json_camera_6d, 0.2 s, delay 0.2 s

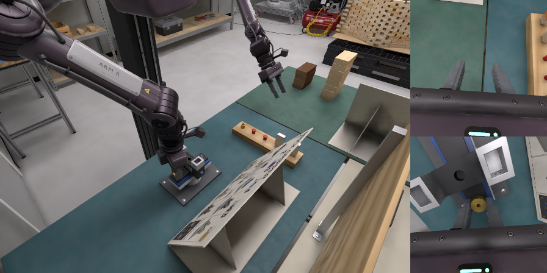R -92 116 708, 2 73 68, 47 60 -65, 23. L 326 -191 956, 47 86 19, -69 50 -52, 46. Base. Camera 1455, -2 -73 -68
{"right": {"position": [-0.092, 0.116, 0.708], "rotation": [0.881, -0.333, 0.336, 0.473, 0.596, -0.649], "gripper": 0.023}, "left": {"position": [0.326, -0.191, 0.956], "rotation": [0.546, -0.115, -0.830, -0.691, 0.499, -0.524], "gripper": 0.046}, "base": [0.000, 0.000, 0.000]}

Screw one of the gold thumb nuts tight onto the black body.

{"right": {"position": [-0.092, 0.117, 0.709], "rotation": [0.930, 0.242, -0.276, -0.367, 0.636, -0.678], "gripper": 0.000}, "left": {"position": [0.326, -0.191, 0.956], "rotation": [0.546, -0.114, -0.830, -0.691, 0.499, -0.524], "gripper": 0.046}, "base": [0.000, 0.000, 0.000]}
